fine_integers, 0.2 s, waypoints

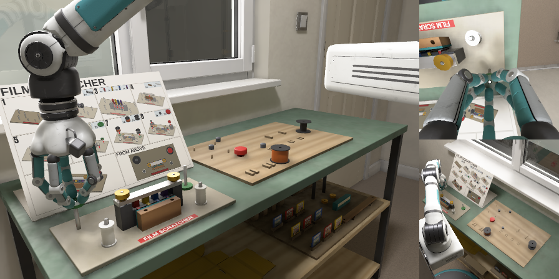R 302 656 840, 0 0 -100, 67 74 0, 20, tips 0 -17 145, 20 -7 146, 12 16 145, -10 14 145, -16 -6 145. Base. Camera -280 626 1103, 88 -37 -29, -39 -92 -2
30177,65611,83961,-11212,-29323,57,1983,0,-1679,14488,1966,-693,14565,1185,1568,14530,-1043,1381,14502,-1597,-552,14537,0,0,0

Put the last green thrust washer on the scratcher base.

30176,65597,82841,-11212,-29325,59,487,0,-1310,14284,1067,-377,14068,597,841,14080,-546,767,14094,-683,-169,13973,-14,-22,-1
